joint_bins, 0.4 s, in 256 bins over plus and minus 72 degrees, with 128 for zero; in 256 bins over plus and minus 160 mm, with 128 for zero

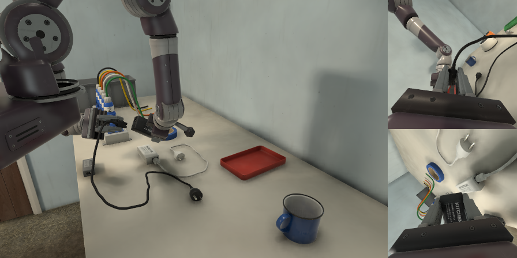R joints 44 29 73 76 -75 -51 -61, 412 -292 126, 68 39 -62, -70 10 -71, 50. L joints -32 71 37 67 -75 -99 124, 290 -205 200, -30 -94 17, -52 1 -86, 21. Torso joints 836. Camera -364 -538 465, 91 14 -38, 15 -99 -1

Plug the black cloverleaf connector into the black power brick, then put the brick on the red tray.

139 149 119 111 100 108 126 107 127 143 117 110 123 124 138 0 128
